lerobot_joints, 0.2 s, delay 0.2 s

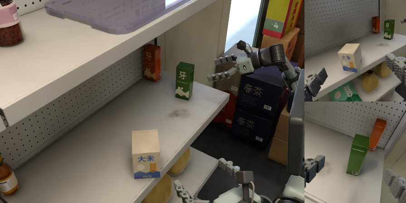R joints 95 59 -40 128 -106 91 48, 519 -193 161, 87 23 -43, 26 -97 -1, 116. L joints 32 73 62 133 -65 97 31, 298 308 199, 87 -44 -23, -44 -90 4, 116. Torso joints 237. Camera 101 743 766, 49 -64 -60, -80 -59 -2
{"right_j1.pos": 94.8, "right_j2.pos": 59.2, "right_j3.pos": -40.1, "right_j4.pos": 127.8, "right_j5.pos": -105.9, "right_j6.pos": 90.9, "right_j7.pos": 48.2, "right_grip.pos": 100, "left_j1.pos": 32.3, "left_j2.pos": 73.1, "left_j3.pos": 61.7, "left_j4.pos": 132.9, "left_j5.pos": -64.8, "left_j6.pos": 97.1, "left_j7.pos": 31.3, "left_grip.pos": 100, "t1.pos": 237.3}

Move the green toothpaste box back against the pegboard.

{"right_j1.pos": 95.8, "right_j2.pos": 57.5, "right_j3.pos": -42.6, "right_j4.pos": 129.2, "right_j5.pos": -110.6, "right_j6.pos": 94.3, "right_j7.pos": 52.6, "right_grip.pos": 100, "left_j1.pos": 32.3, "left_j2.pos": 73.0, "left_j3.pos": 61.7, "left_j4.pos": 132.9, "left_j5.pos": -64.8, "left_j6.pos": 97.1, "left_j7.pos": 31.2, "left_grip.pos": 100, "t1.pos": 237.3}
